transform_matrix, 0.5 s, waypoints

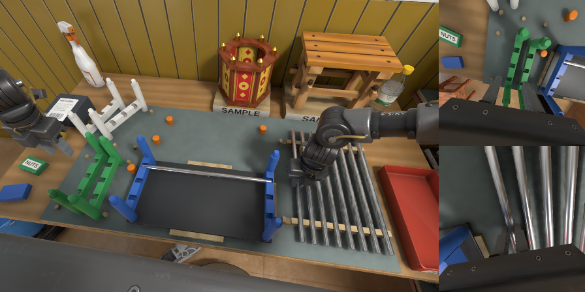R 480 -209 46, 1 -1 -100, 2 -100 1, 13. L 384 500 230, 0 1 -100, 1 -100 -1, 43. Base. Head 9 54. Camera 122 11 717, 58 9 -81, 15 -99 0
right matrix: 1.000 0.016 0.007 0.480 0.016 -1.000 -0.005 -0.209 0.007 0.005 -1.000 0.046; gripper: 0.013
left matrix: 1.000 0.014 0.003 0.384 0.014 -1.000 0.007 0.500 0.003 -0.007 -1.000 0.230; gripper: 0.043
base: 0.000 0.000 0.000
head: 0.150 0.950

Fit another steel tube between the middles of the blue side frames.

right matrix: 0.996 0.094 0.001 0.476 0.094 -0.996 -0.004 -0.195 0.001 0.004 -1.000 0.189; gripper: 0.000
left matrix: 1.000 0.014 0.003 0.385 0.014 -1.000 0.007 0.500 0.003 -0.007 -1.000 0.229
